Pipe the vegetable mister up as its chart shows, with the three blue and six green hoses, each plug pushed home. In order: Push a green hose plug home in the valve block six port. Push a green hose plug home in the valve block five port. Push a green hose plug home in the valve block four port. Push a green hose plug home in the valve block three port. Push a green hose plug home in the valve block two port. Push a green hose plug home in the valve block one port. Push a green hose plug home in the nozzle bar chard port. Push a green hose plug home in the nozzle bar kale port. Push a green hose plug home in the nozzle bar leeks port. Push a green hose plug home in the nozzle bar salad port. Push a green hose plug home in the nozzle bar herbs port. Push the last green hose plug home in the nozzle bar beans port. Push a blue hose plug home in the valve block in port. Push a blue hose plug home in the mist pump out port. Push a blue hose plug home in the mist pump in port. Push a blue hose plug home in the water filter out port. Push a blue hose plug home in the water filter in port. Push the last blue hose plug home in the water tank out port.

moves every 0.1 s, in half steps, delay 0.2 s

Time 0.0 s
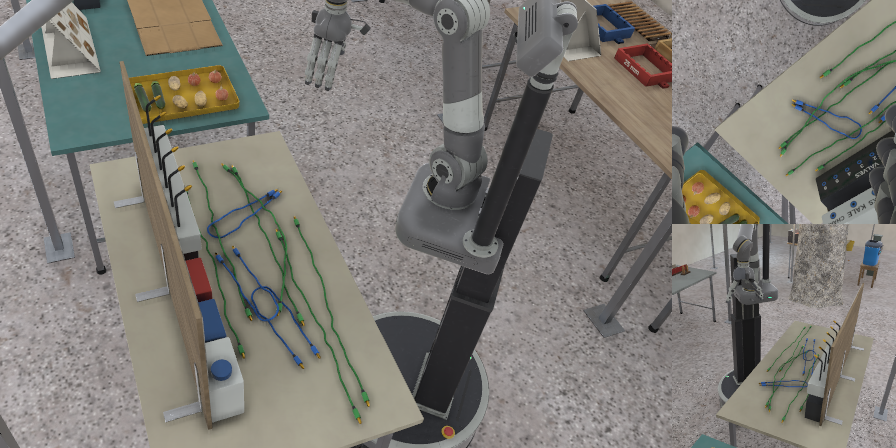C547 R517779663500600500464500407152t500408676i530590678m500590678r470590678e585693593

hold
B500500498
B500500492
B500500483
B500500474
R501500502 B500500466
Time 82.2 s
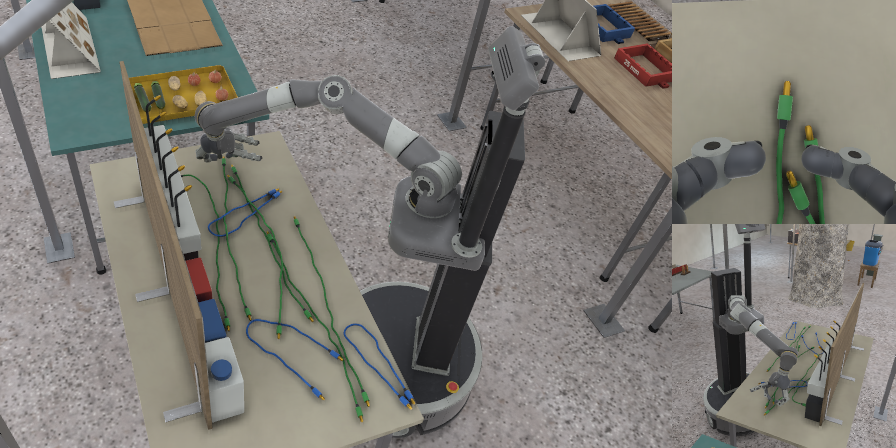C547 R433900688505593538598488518026t500474658i530624657m500524660r470625657e524807664

hold
R500502500
R500510507500498500500
R501520517500494500500
R501532527500492500500
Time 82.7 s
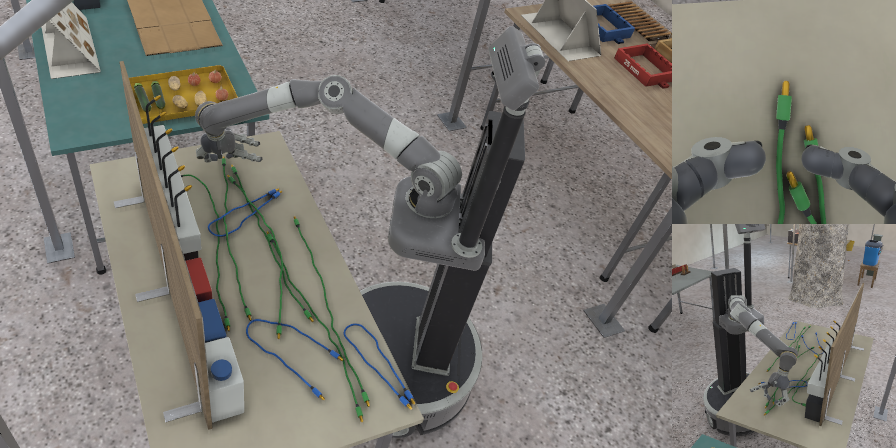C547 R433900688504593537598488518026t500474658i530624657m500524660r470625657e524807664

R502542532500490500500
R502542529500492500500
R501536522
R503528513501498502500
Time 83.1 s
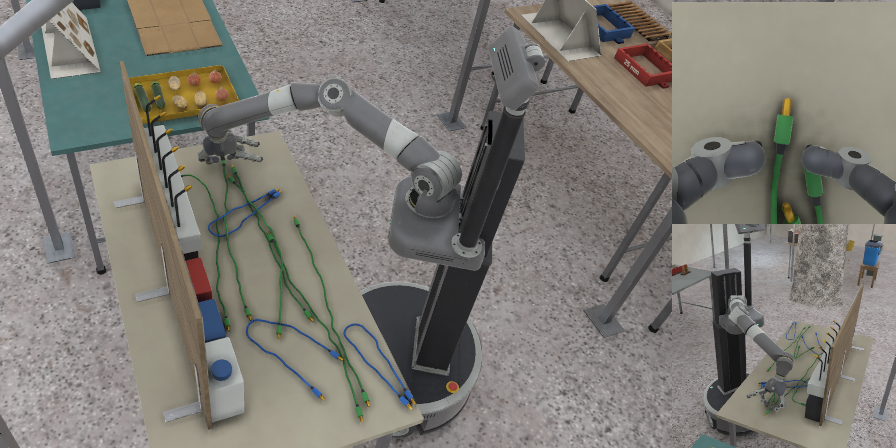C547 R433908694503593537596488524026t500474658i530624657m500524660r470625657e525811666

R501524504
R501518502
R500512500
hold
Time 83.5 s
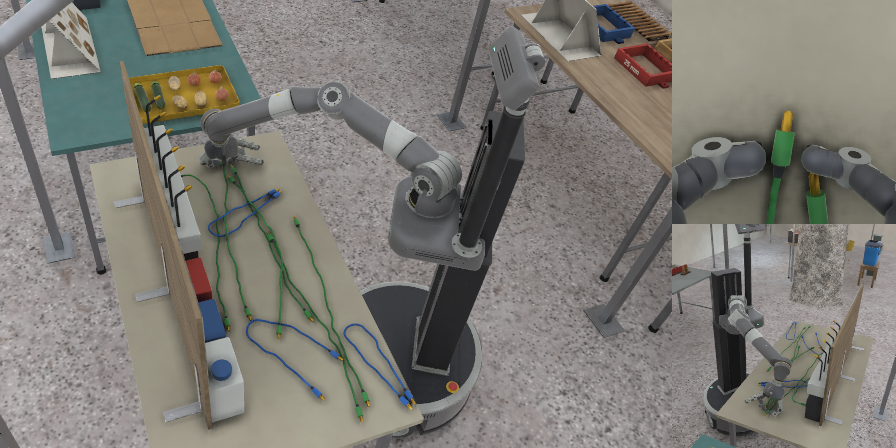C547 R433914696502593538596488525026t500475657i530624657m500524660r470625657e525815667

R503510500t500503501m500495500
hold
Rm500495500
Rt500502502m500495500
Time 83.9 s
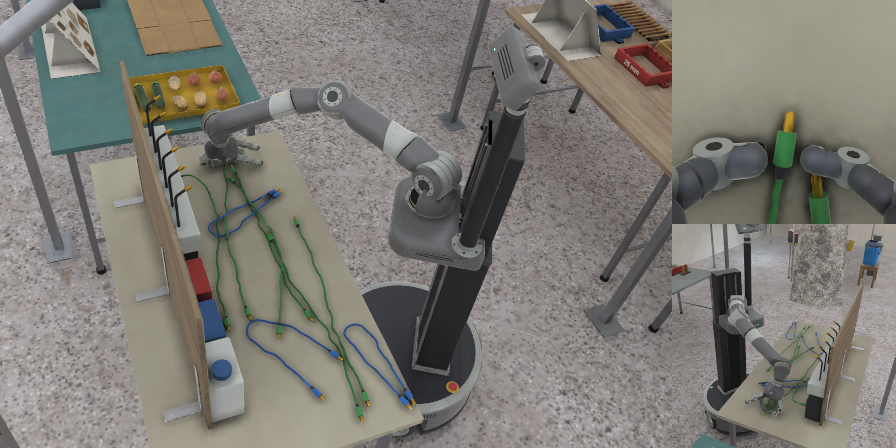C547 R433914696501593538596489525022t500476656i530624657m500521660r470625657e525815668

Rt500502502m500495500
Rt500502502m500495500
Rt500503501m500495500
Rt500503501m500495500
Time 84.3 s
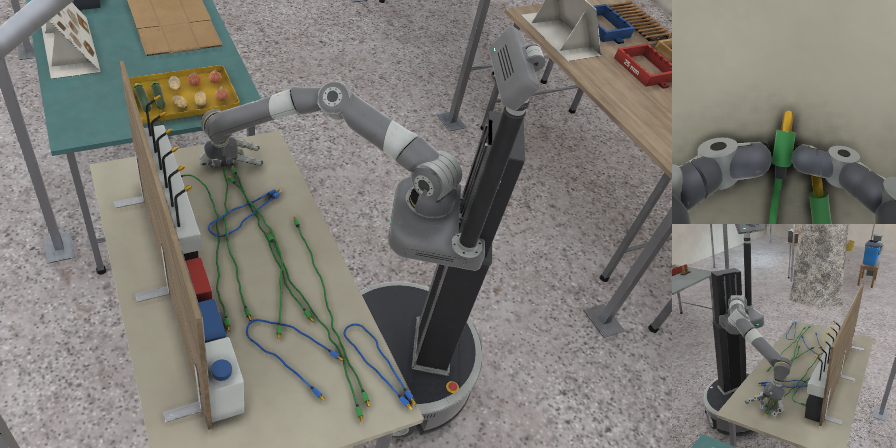C547 R433914696501593538596489525013t500479657i530624657m500515660r470625657e525815668

Rt500499501m500499500
Rt500505498i500497503m500489493r500498502
Rt500512494i500493506m500478485r500495504
Rt500517490m500472479r500491507
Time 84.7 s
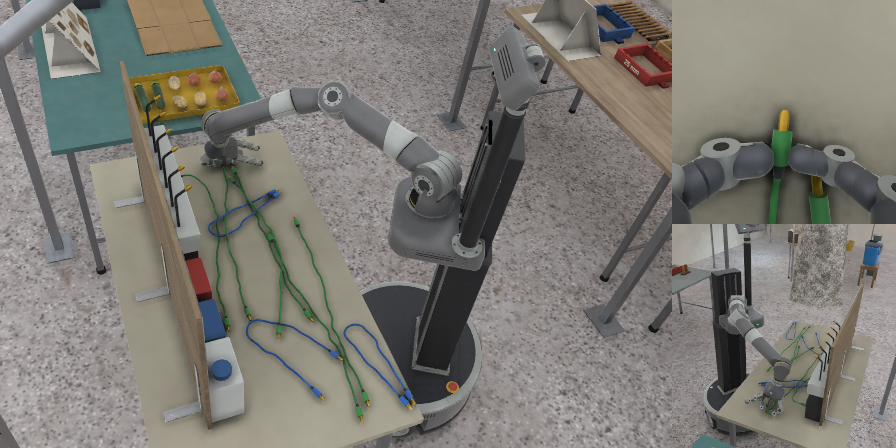C547 R433914696501593538596489525009t500480657i530624657m500513661r470624657e525815668

Rt500517491i500492506r500492506
Rt500518490i500492506m500471479r500492506
Rt500518491i500492506r500492505
Ri500492505r500492505
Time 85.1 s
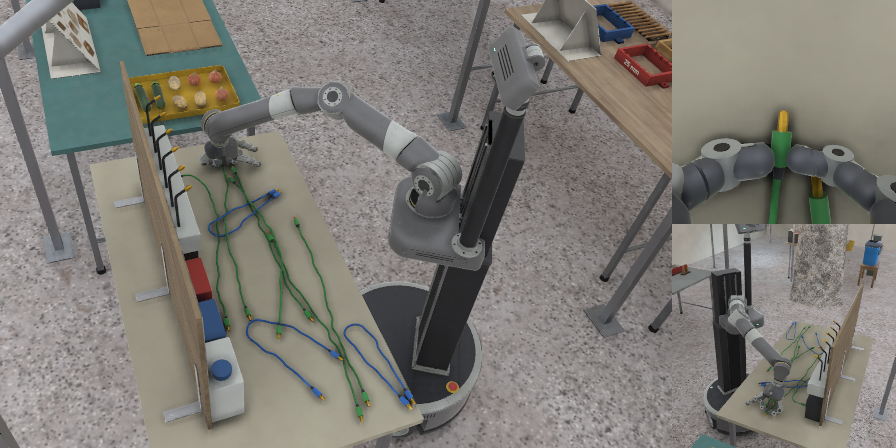C547 R433914696501593538596489525008t500481656i530616664m500512660r470616664e525815668

Rt500518490i500492505r500492505
Ri500492505r500492505
Ri500492505r500492505
hold
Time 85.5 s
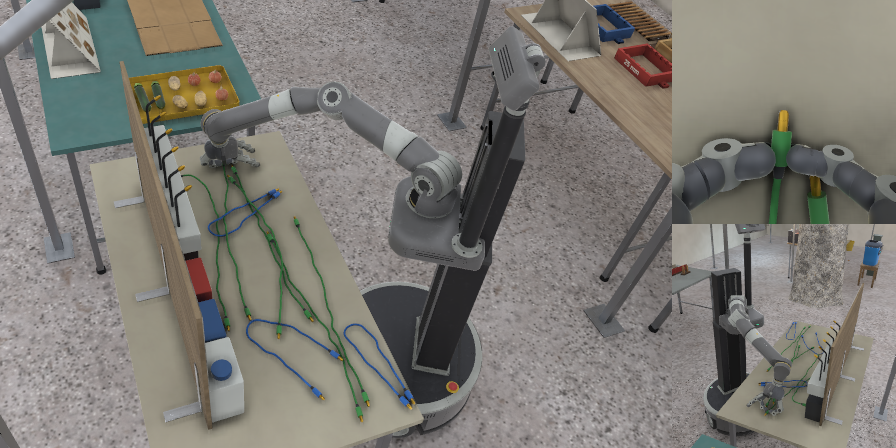C547 R433914696502593538596488525007t500481656i530606671m500512660r470612666e525816667

hold
Ri500499500m500470478r500492505
R500504500
R500492500
R500476500502498503500i500497501r500492505e509484508
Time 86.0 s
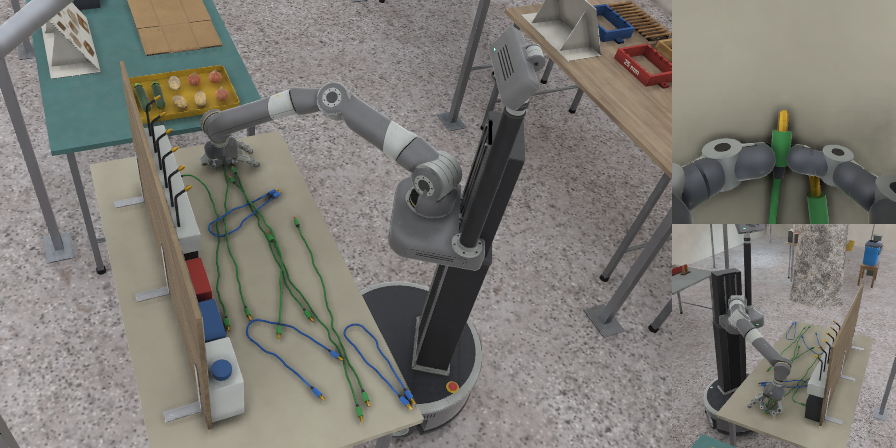C547 R433914696502593538596488525007t500481656i530599675m500512660r470611667e524816667

R502458499508496504500r500492505
R502452493510490503500t500515492i500495502m500474481r500491504
R499458483510482500500t500512494i500493503m500479485r500491504
R499472483507482500500t500508496i500493503m500484489r500491504
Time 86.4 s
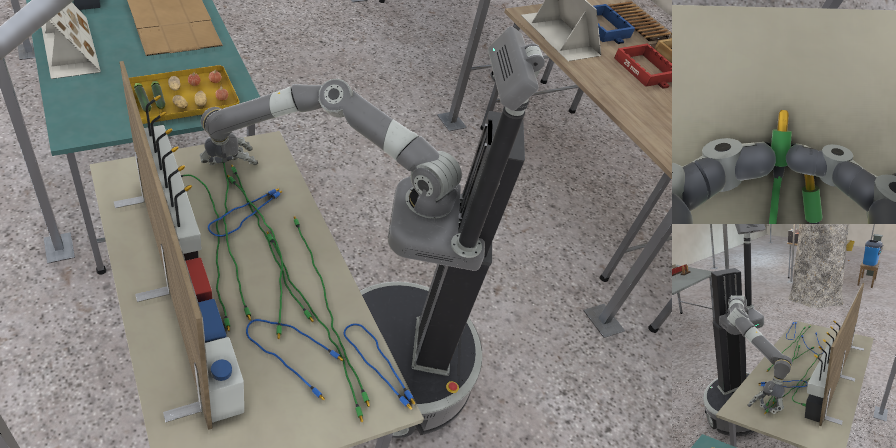C547 R434909696501592540596488526007t500481657i530597675m500512661r470603672e526812668

Ri500497501r500494503
Ri500501500m500484490r500497501
Rt500508496i500503499m500485490r500500501
Rr500502499
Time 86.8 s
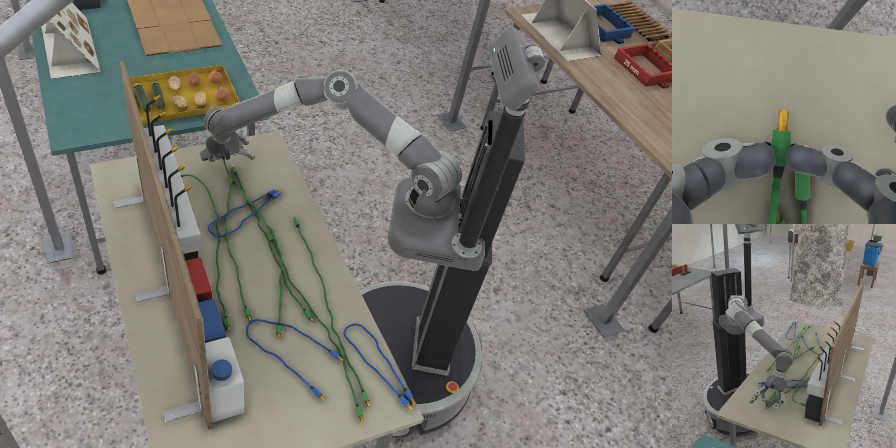C547 R433903694496589545593487535007t500481657i530590678m500512661r470593677e528805668

Ri500502499
R500496493502490499500
R500490480505476496500
R501486472506466495500t500509496m500484489r500501500
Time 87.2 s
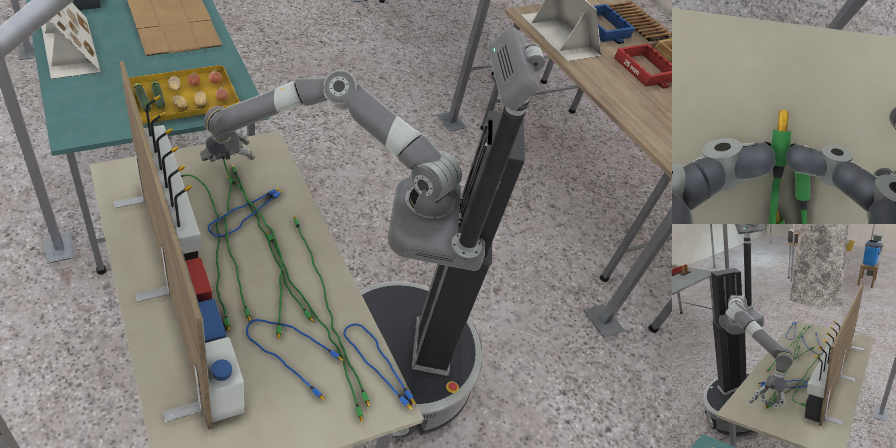C547 R433903694496589545592487536007t500481657i530593677m500512661r470593677e528805668

R500486467505464496500t500511495m500481487
R501490469505464496500t500513493m500478484e522484516
R503494470505464496500t500514492m500475482
R501496469506464498500t500516490m500473479
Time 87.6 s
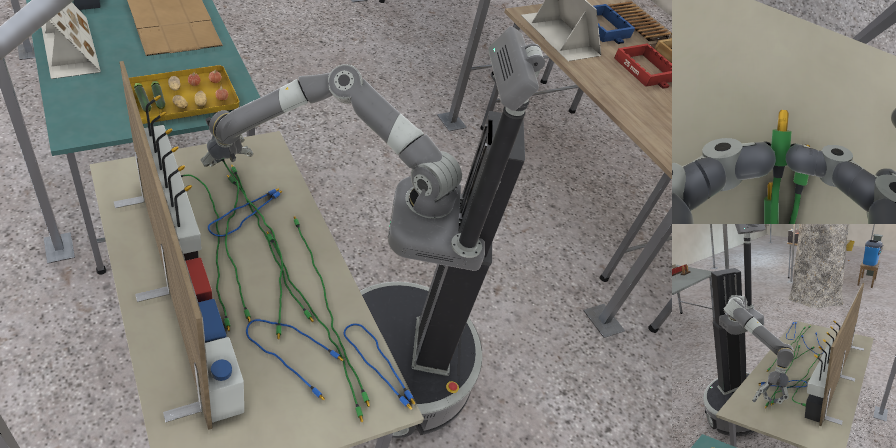C547 R433900687487588546580482557007t500481657i530594677m500512661r470595676e531801669

R498498468506464498500t500518489m500470477
R500500467506462498500
R500500470507462500500t500519489m500469476
R501498469507464500500e519494515
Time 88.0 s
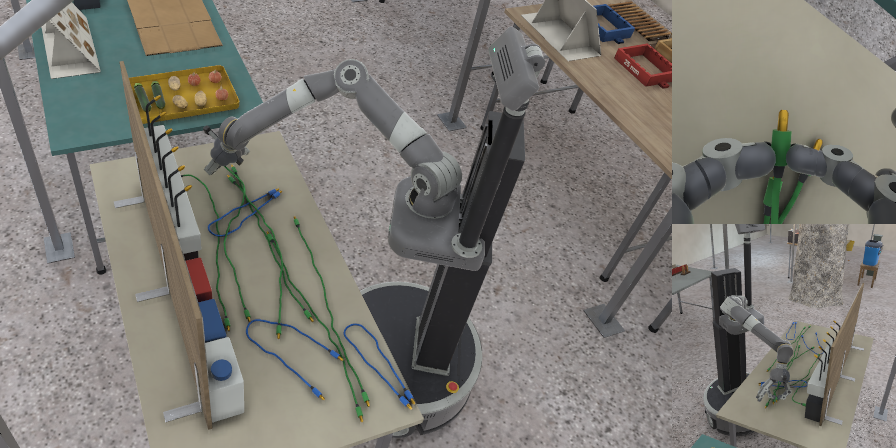C547 R433899680476586545560477577007t500481657i530594677m500512661r470595677e535798672

R501500469507464500500e519498518
R501502469506464501500e521498517
R500500470506464501500e521498517
R500500467506462501500e522500519
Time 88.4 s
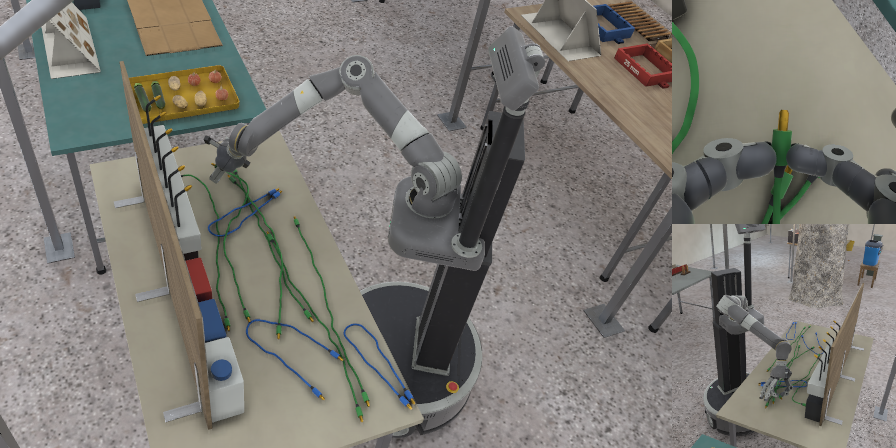C547 R433899673464583541536471589007t500482657i530594677m500512661r470595677e539796675

R501500469507462502500e523502520
R501500469505464504500
R500498470505464504500
R500496470505464504500
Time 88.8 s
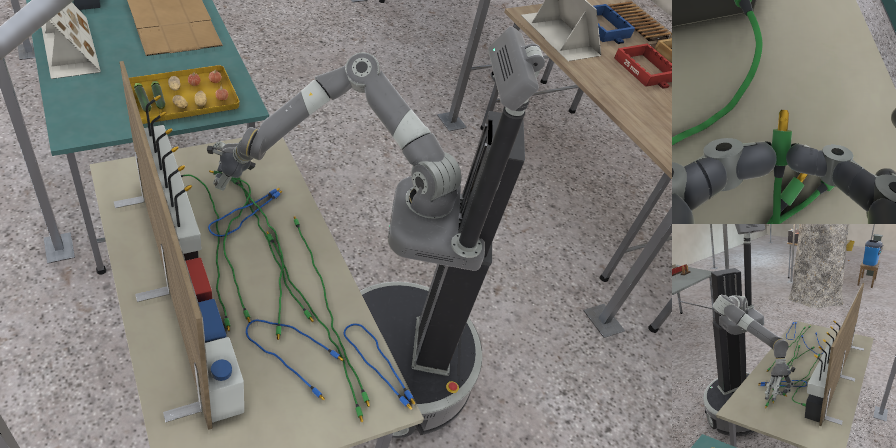C547 R432899666452581534510467594007t500482657i530594677m500512661r470594677e544796679

R500496470505464504500e524506522
R500494470505464504500e521512521
R501496472505466504500
R493498475511472504500
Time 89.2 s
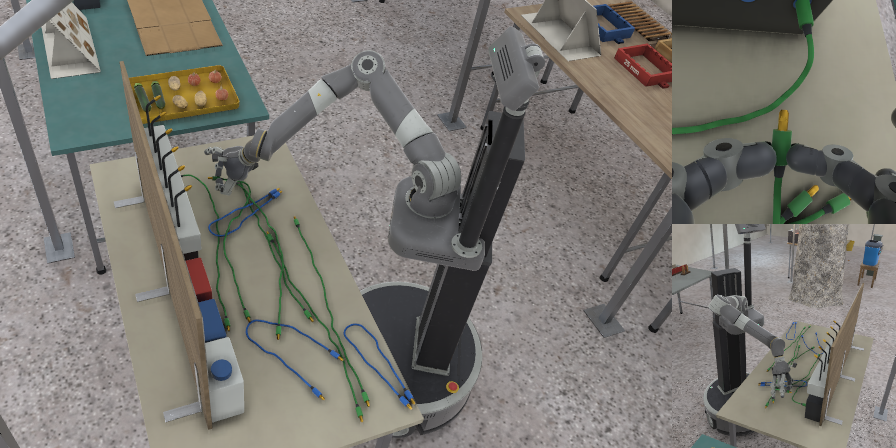C547 R432898659442578523484462591007t500482658i530594677m500512661r470594677e548796683

R481500479518480504500
R472506483525490503500
R464508490532500506500e443518465
R461508492536506508500e434522457
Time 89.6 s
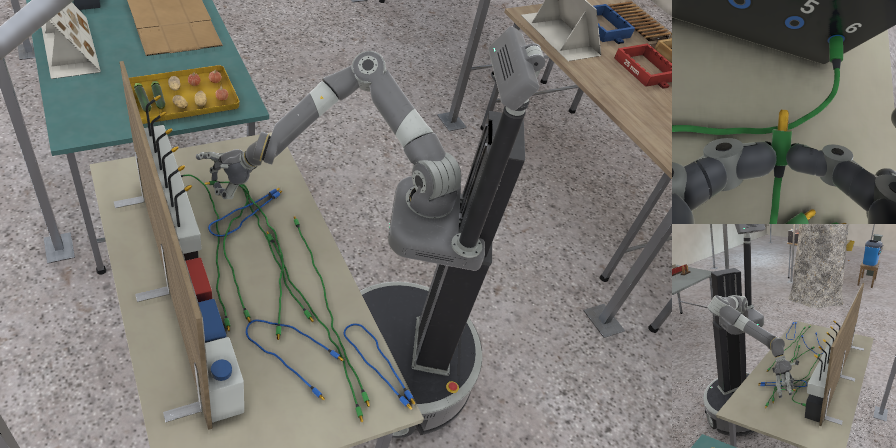C547 R429898654437575520469452582007t500482658i530594677m500512661r470594677e549798683

R460508493536508508500e430524448
R460506493536508508500e432526444
R461506492536508508500e435530441
R468504494530506507500
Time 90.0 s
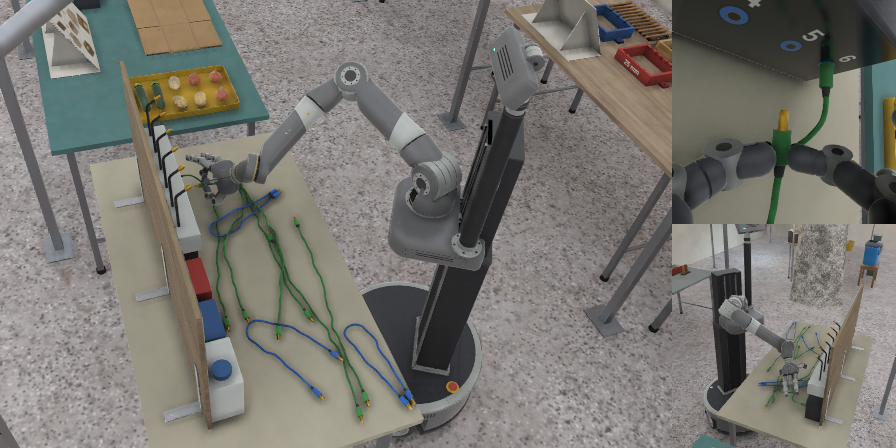C547 R420900653434564540474431567007t500482658i530594677m500512661r470594677e536802675

R476504495522506506500
R487500500514504505500t500518489m500470477
Rt500516491i500499500m500472480r500499500
R500500500t500513493i500496501m500477484r500496501
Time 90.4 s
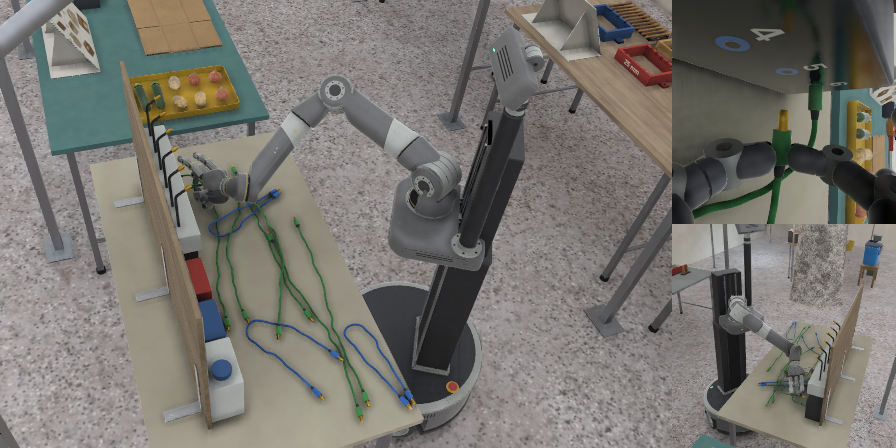C547 R414900652433552554480418553007t500482658i530594677m500512661r470594677e525807664

Rt500509495i500496502m500482488r500495502
Ri500499501m500483489r500499501
Ri500501500r500501500
R496500498500500497500i500502499r500503499
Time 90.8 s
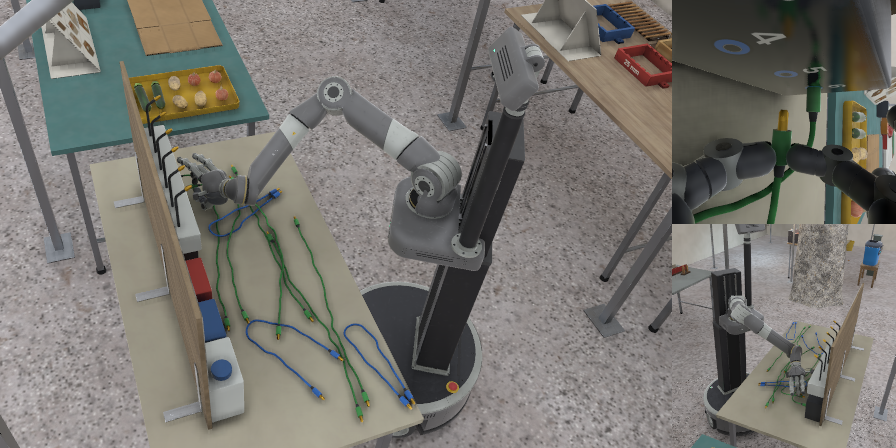C547 R414900652433550555480417552007t500482658i530591678m500512661r470591678e524808663

R486500495502502496500
R478498494502502496500
R477500493502500493500t500509496i500502499r500501499
R481498495
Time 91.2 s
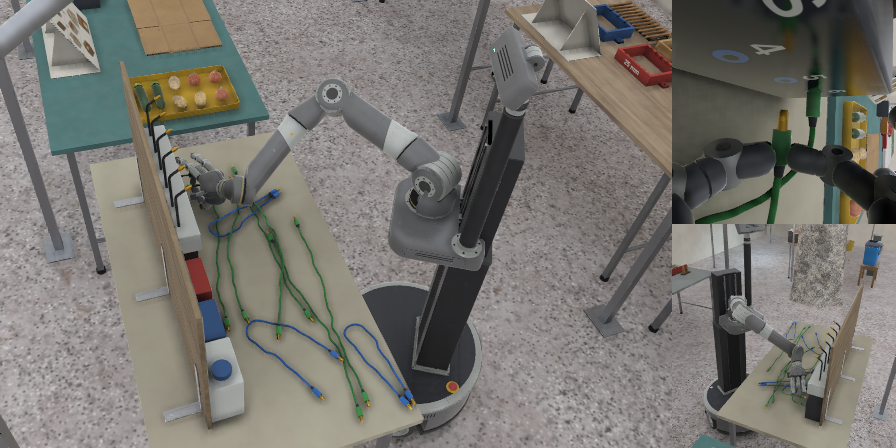C547 R411900651435552556479417552007t500482658i530593677m500512661r470593677e522809660

R486498495
R490498497
R492500499
R490500497
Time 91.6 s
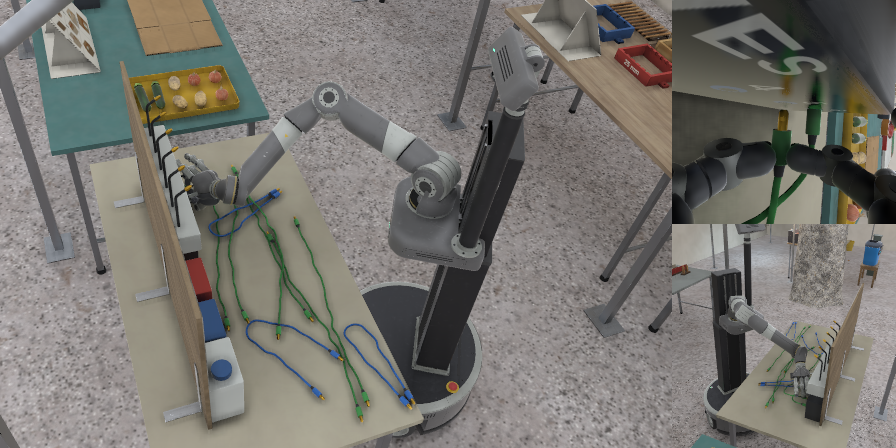C547 R408900650436553556477417551007t500482658i530594677m500512661r470594677e520809658

R492498496
R494498495r500501500
R495498494
R495498494t500509495
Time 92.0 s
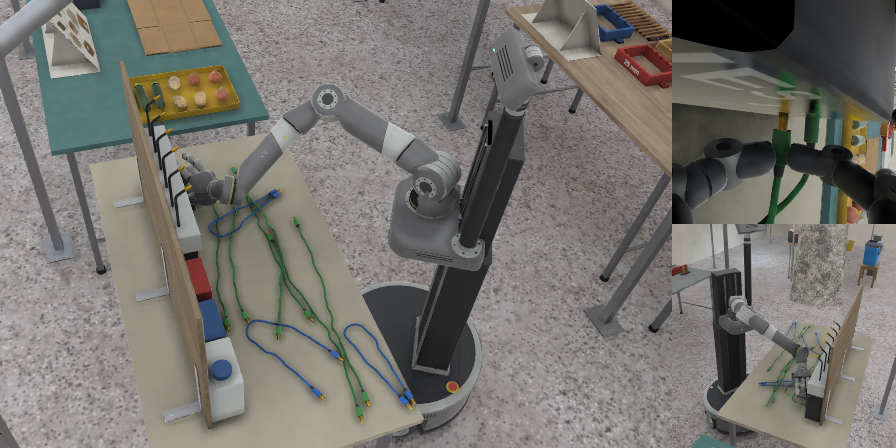C547 R406900650436552556477417551007t500482658i530594676m500512661r470594676e519810657

R495498494500500500500t500511494m500480487
R491498494t500513493m500477485e496508498
R488498494t500515491m500475482e495510496
R490500493500500500500t500517490m500472480e495510496
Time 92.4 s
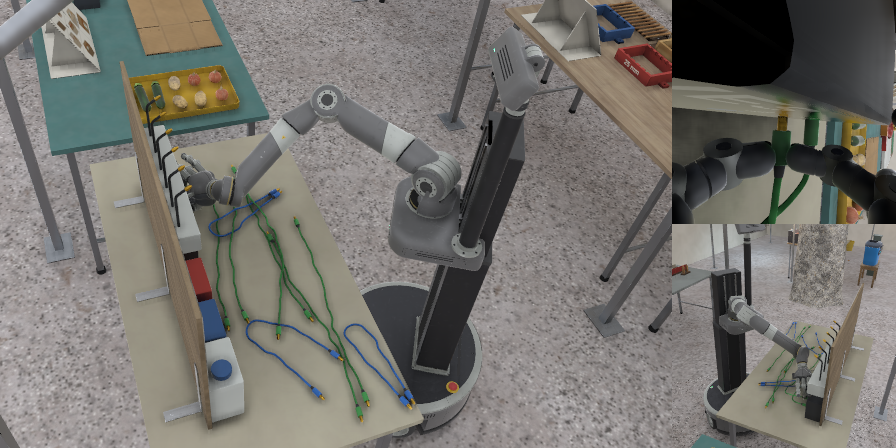C547 R405900649436553556477417551007t500481658i530594676m500512661r470595676e519810656

R495500496t500519488m500470477e498502497
Rm500469476e498500497
hold
hold
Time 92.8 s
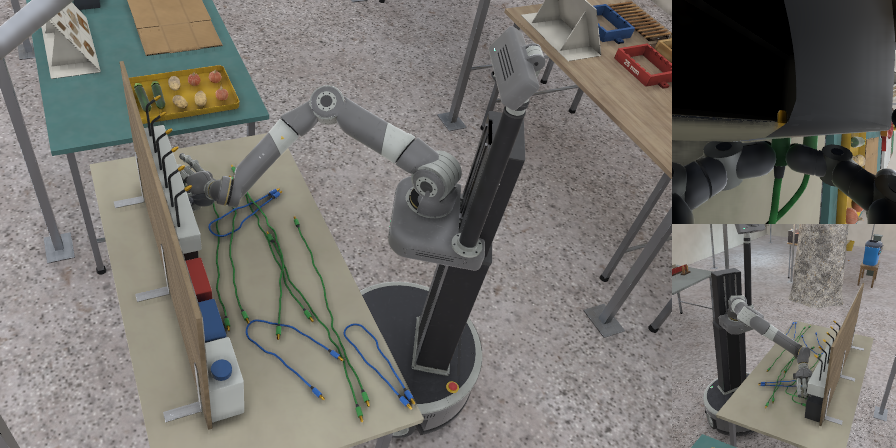C547 R404900649436553557477417551007t500482658i530594676m500512661r470595676e518812656

R498500497t500510494m500482489
R500500497t500501500m500499500
Rt500498500m500501500
Rt500497500m500503500
R500502503498492507500t500496500m500504500
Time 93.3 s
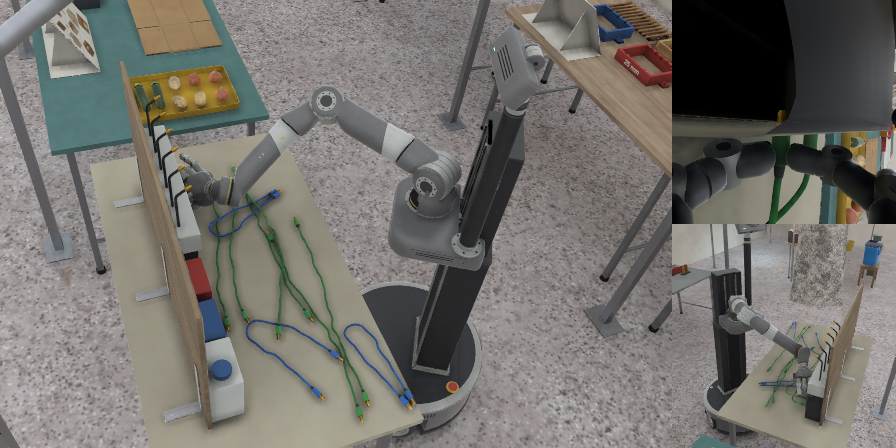C547 R404900649436552556477417551007t500481658i530594676m500512661r470595676e518811656

R499502506494484512500t500495500i500509496m500508500r500509496
R502502509492480516500t500499500i500519490m500506499r500517491
R502504506493480518500i500519489r500518489
R501506504494480515500i500515490m500501499r500515490
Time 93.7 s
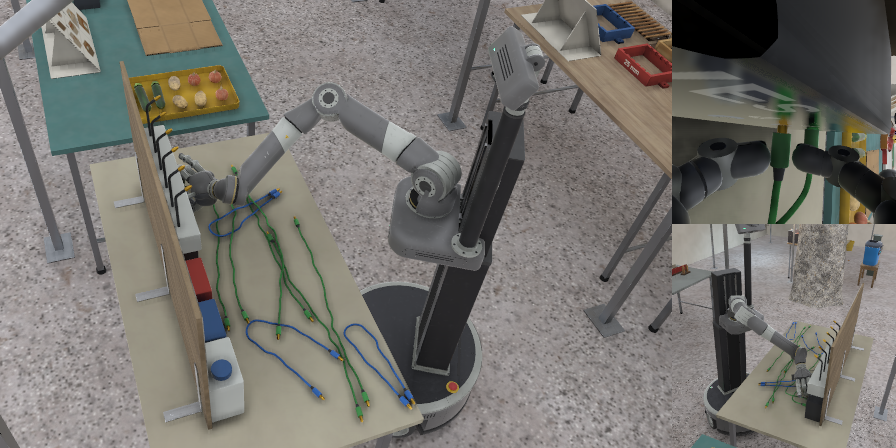C547 R404900649429550550478417551018t500477658i530599674m500518661r470600674e520811659

R501504504494480515500i500511491r500513490
R502502503496486511500i500510492r500510492e523514533
Rr500507494
hold
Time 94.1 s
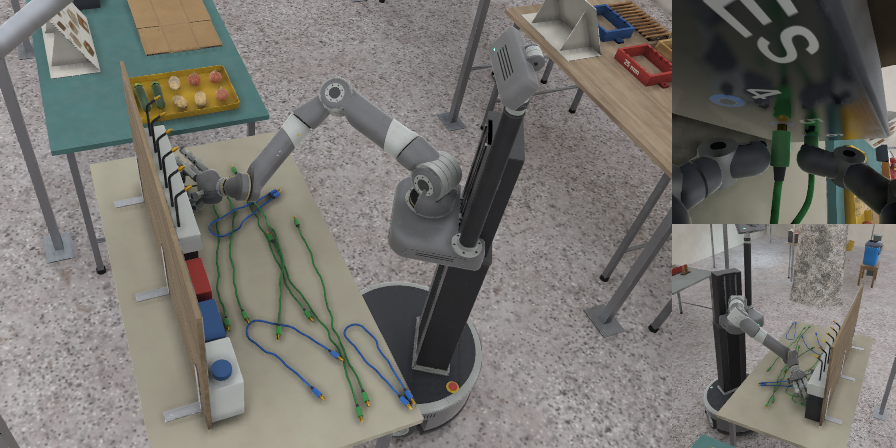C547 R404901650418543537480417552019t500478658i530619662m500520660r470619662e526812668

Rt500504500i500503497m500496500
R500498500500500500500t500505500m500495500
Rt500505500i500503497m500495500
Rt500499500i500503497m500495500
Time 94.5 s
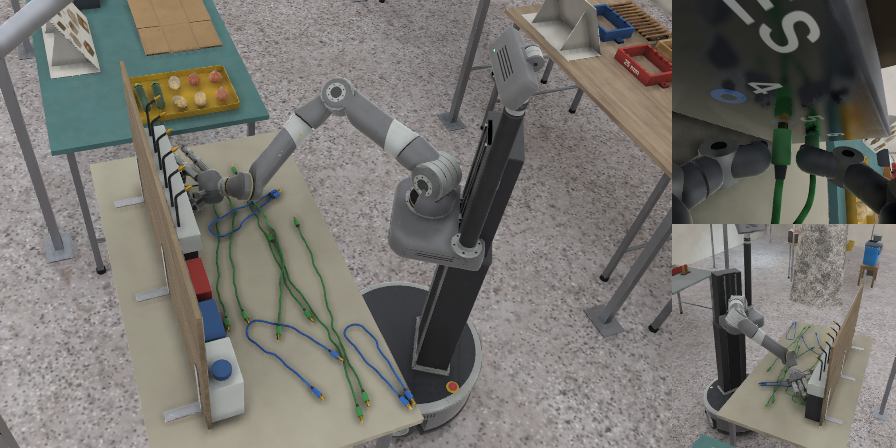C547 R404901650417543536480417552016t500479658i530622660m500518660r470624657e527814670

Rt500502498m500495497
Rt500510494i500500499m500484490r500495504
Rt500517489i500497503m500475482r500493506
Rt500519489i500494505m500473481r500492506
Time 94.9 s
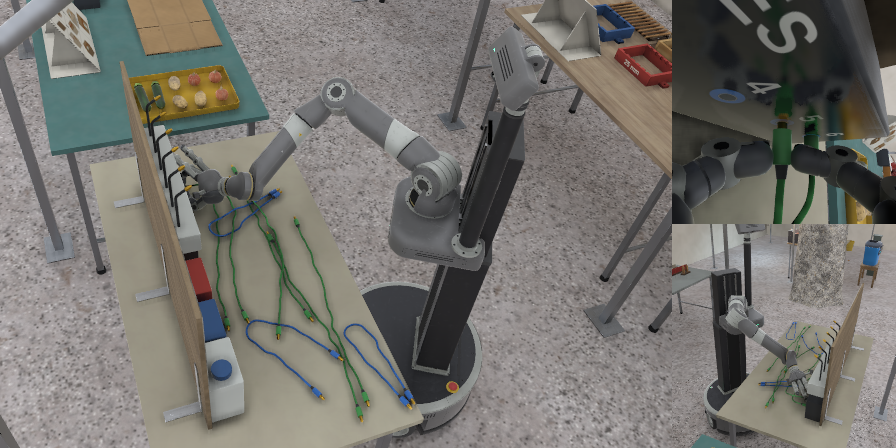C547 R404901650417543536480417552011t500480658i530621661m500514660r470624657e527813670

Rt500519489i500493505m500472481r500492506
Ri500493505r500492506
Ri500494504r500492505
Ri500494504r500492505
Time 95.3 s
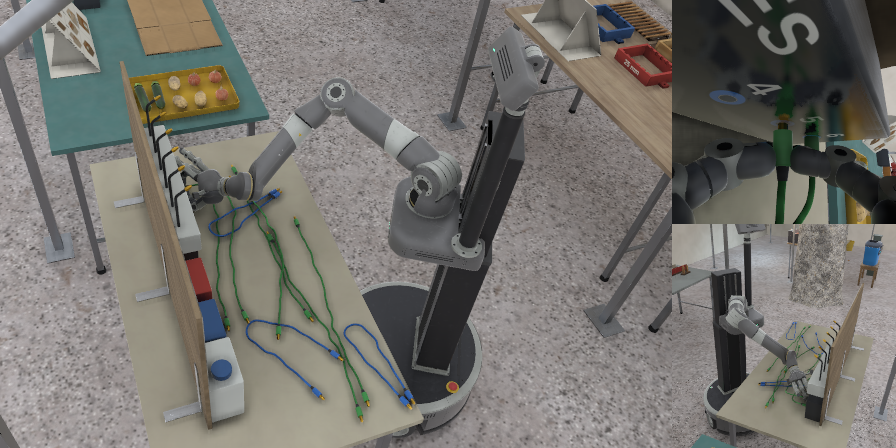C547 R404901650417543536480417552008t500483657i530613667m500514659r470614665e527814670

R500498500i500494504r500492505
R496498498i500495503r500492505
R492498496r500492505
R490498493
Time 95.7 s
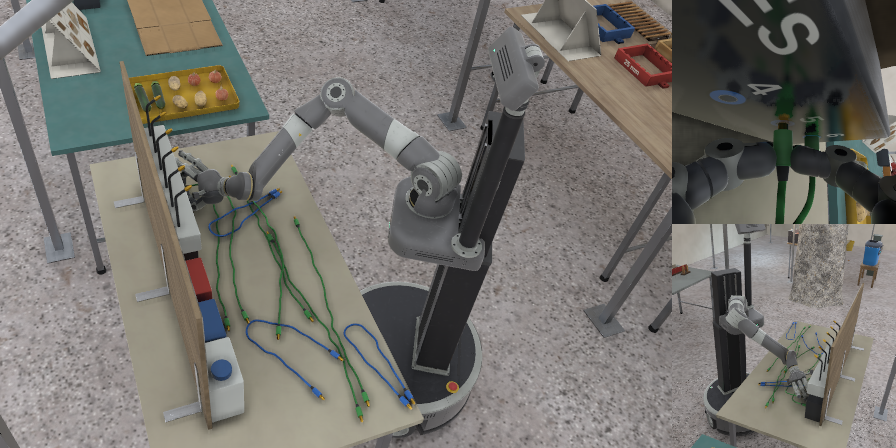C547 R404901650417543536480417552007t500483657i530606671m500514659r470605671e527813670

R487496493i500498501r500496502
R484496492
R481496492i500497501r500499500
R478496491
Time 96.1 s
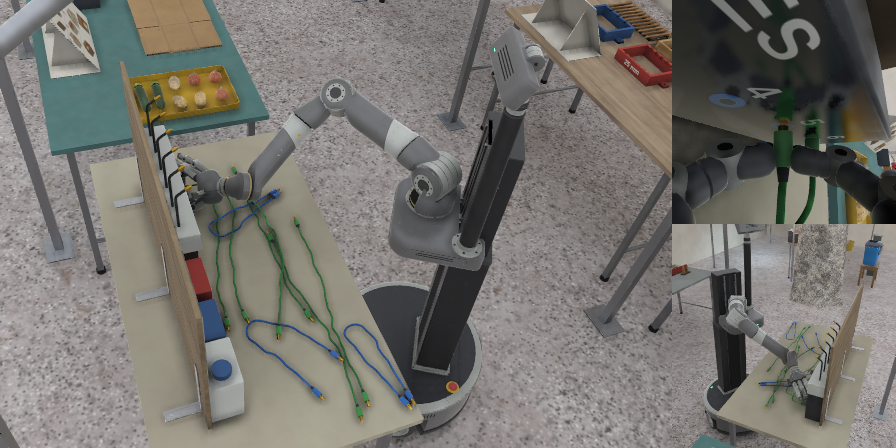C547 R403901649417543536480417552007t500483657i530603673m500514659r470598676e527814669

R476496488i500497501r500499500
Ri500496502r500498501
Ri500495502
hold
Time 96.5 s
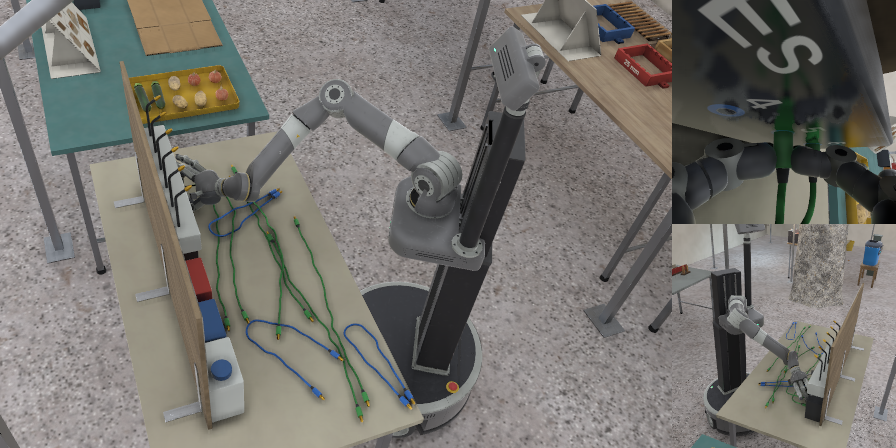C547 R402901649417543536480417552007t500483656i530599674m500514658r470596676e526814668

hold
R495496496
R504496499
R504496499
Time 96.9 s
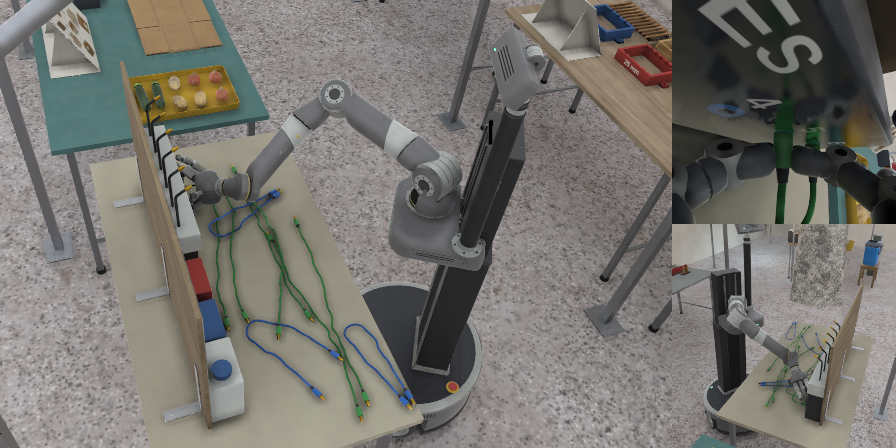C547 R402901649417543536480417552007t500483656i530595676m500514658r470595676e526814668

hold
hold
R502496499t500509495m500484492
Rt500499500m500499500
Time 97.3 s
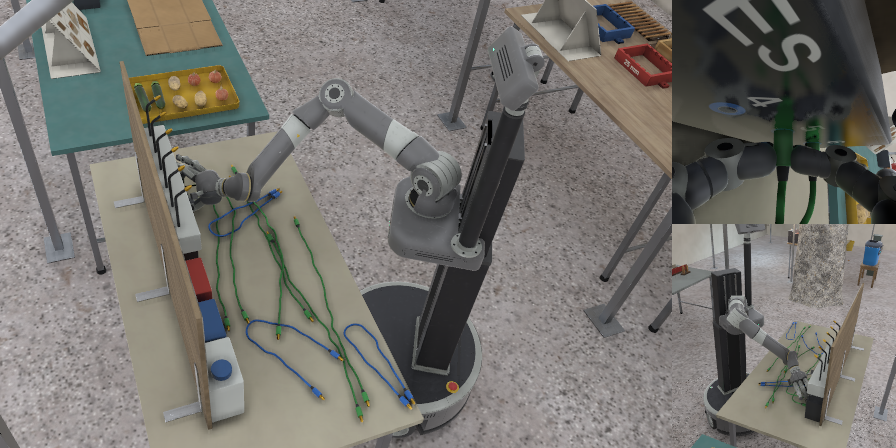C547 R402901649417543536480417552007t500483657i530595676m500514659r470595676e526814669

R500498500t500499500m500501500
Rt500498499m500502499
R500500500t500497499m500503499
Rt500493501i500509496m500508500r500508496
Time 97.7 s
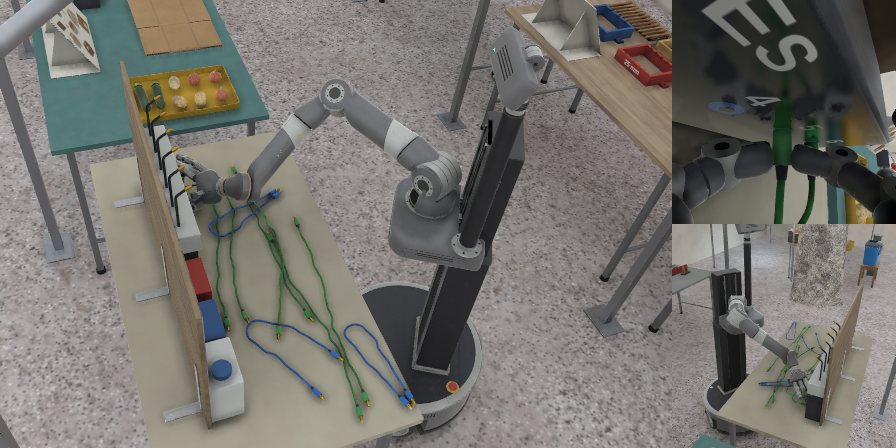C547 R402901649417543536480417552011t500480658i530595676m500515660r470595676e526813669

Rt500493501i500517491r500517491
Rt500496501i500517490r500518489
Rt500499500i500516489r500515490
Ri500514489r500511492
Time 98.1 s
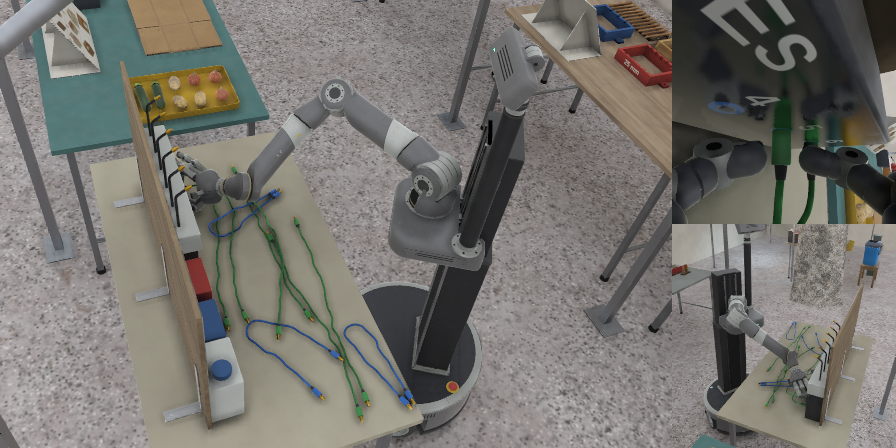C547 R402901649417543536480417552025t500474658i530606671m500522660r470607671e526813669

Ri500511492r500511491
Ri500507495
R499500498i500503498
Ri500503497
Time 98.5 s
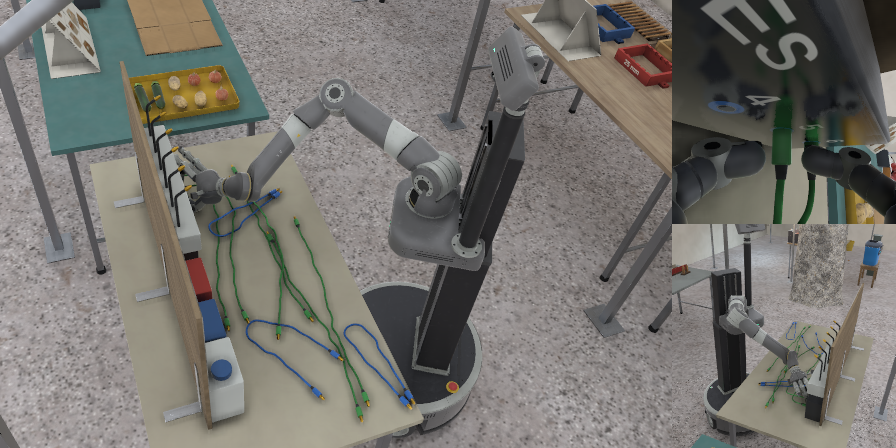C547 R402901649417543536480417552026t500474658i530621660m500523660r470621660e526813669

R503496500i500504497r500501499
R511496501i500504496
R523492500497500500500i500505495e514492515
R536482495496500498500e523480520
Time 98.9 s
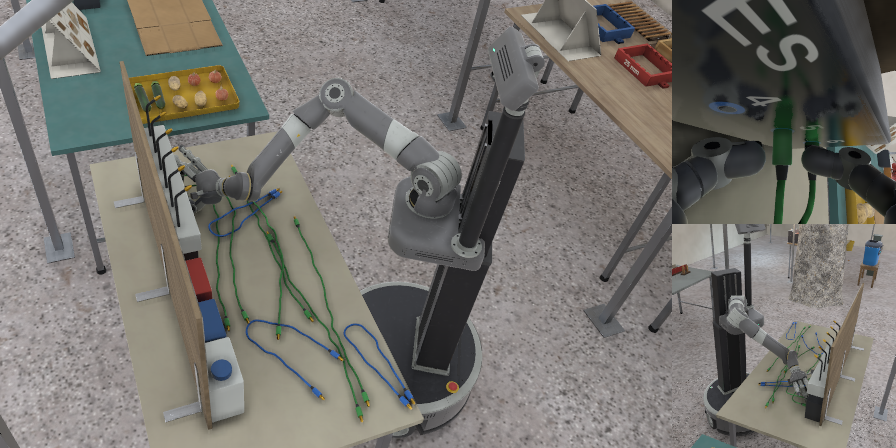C547 R403901649417543536480417552026t500474658i530621660m500523660r470624657e526813669

R547472489492500496500i500506494
R557468482485500494500i500501499
R557468482480500490500i500499501
R557478489478502484500e546442518
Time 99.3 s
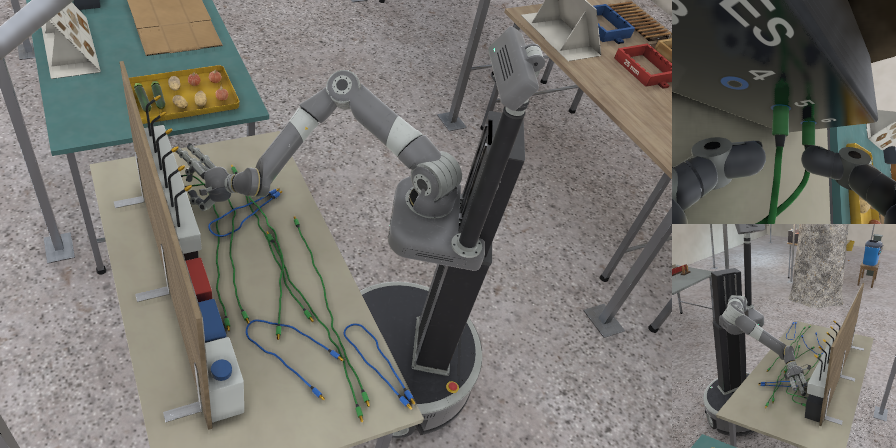C547 R412896647418547534478421557026t500474658i530626655m500523660r470624657e531808672

R556486497475500481500e549446518
R557492502473500478500e551444514
R556492505475500477500e549442505
R556494505475498474500e549440498
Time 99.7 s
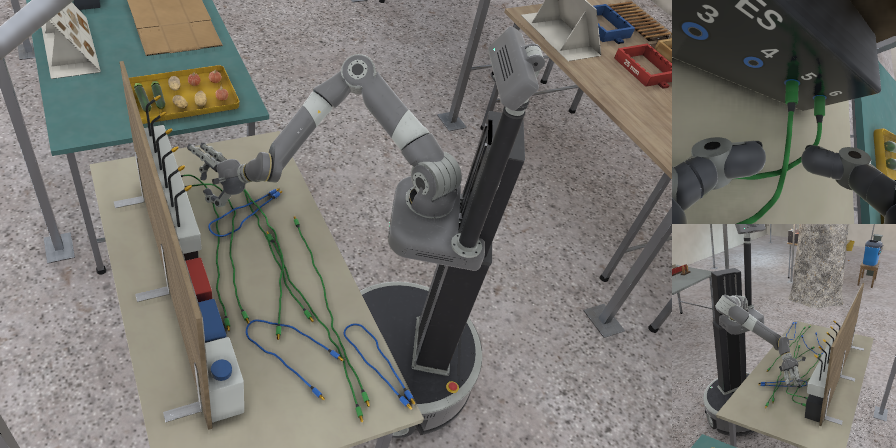C547 R424892645424561525470434569026t500474658i530625656m500523660r470624657e541796676

R556492505475498474500e547438492
R558492503475498474500e543442487
R555492503477496473500e541464501
R551492504478496474500e542498526
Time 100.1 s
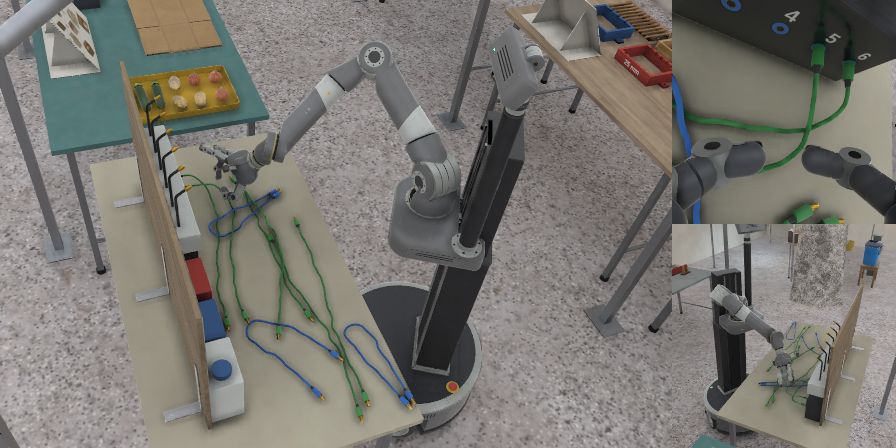C547 R437891646437577512459454579026t500474658i530625656m500523660r470625657e552784677

R549494505478496474500e542518538
R551496504479494473500
R546494500482494476500
R533496500485494481500
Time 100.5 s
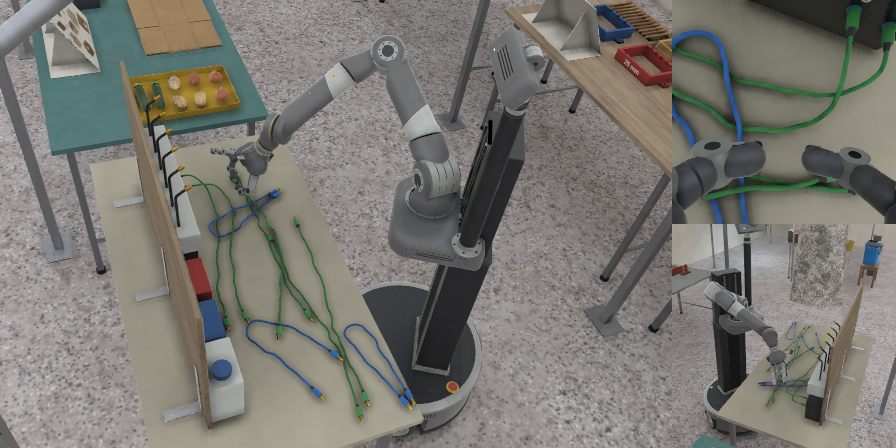C547 R449890647452588497451476584026t500474658i530625656m500523660r470625657e561780681

R520498500490496487500
hold
hold
R491502492500496500500
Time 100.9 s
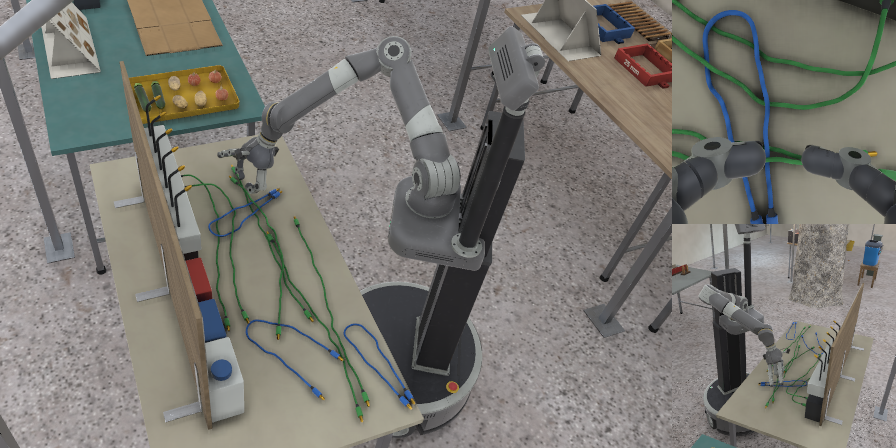C547 R456889646463592488446489583026t500474658i530625656m500523660r470625657e566785686

R481506482500494500500
R467512467499490498500
R456518456502484499500
R458532459502486499500
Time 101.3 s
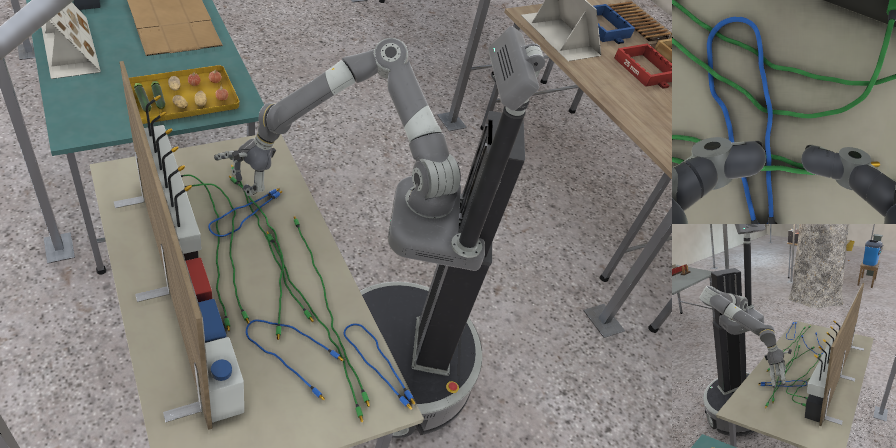C547 R453890644463592486443490582026t500474658i530625656m500523660r470625657e564787686

R467542467500488500500
R479540479
R489528489500496503500
R496514495
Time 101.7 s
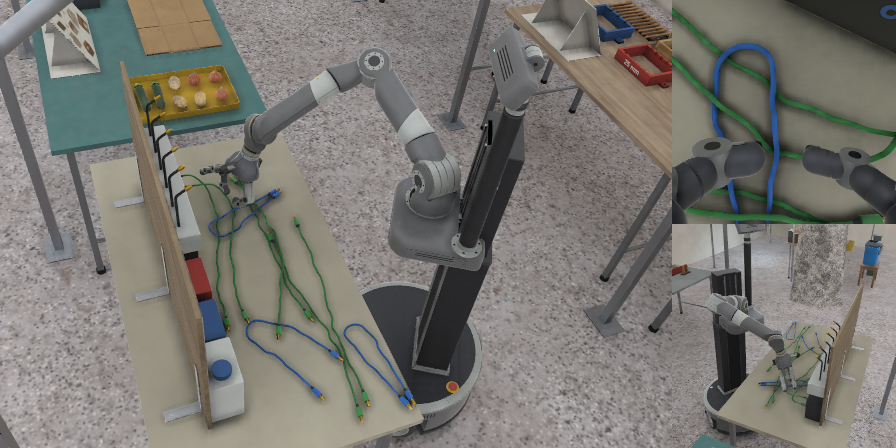C547 R445897635466592483435490575026t500474658i530625656m500523660r470625657e553795684

hold
hold
hold
R496514495
R493532490500498500500
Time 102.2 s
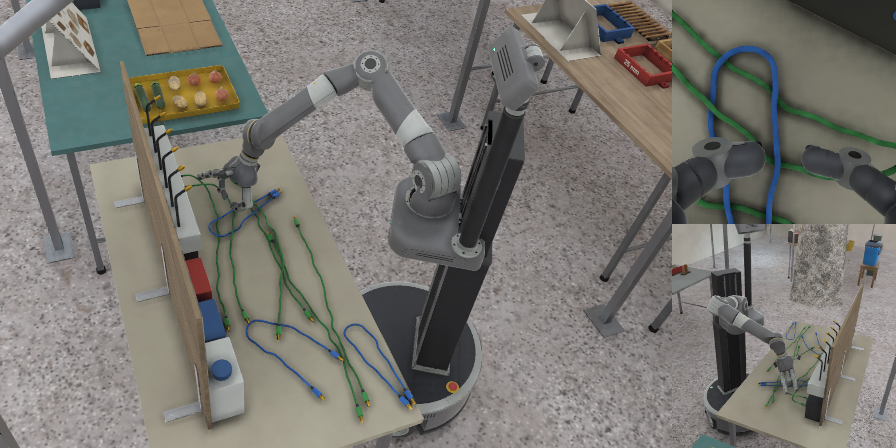C547 R444900634465592482434490574026t500474658i530625656m500523660r470625657e550798684

R489546489500496500500
R489550489500496500500
R496544491
R498534497
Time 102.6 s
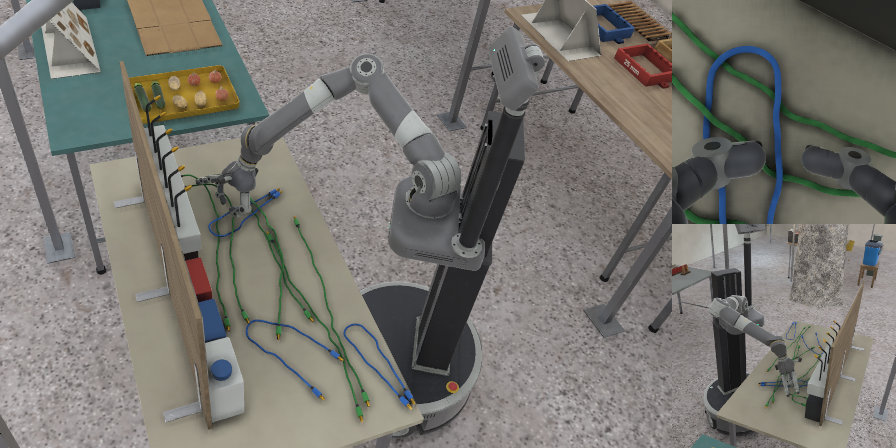C547 R442906633466592482433490573026t500474658i530625656m500523660r470625657e547801684

R500524500i500499501
R500516500i500497503
Rt500504500m500496500
R501512502t500505500i500497503
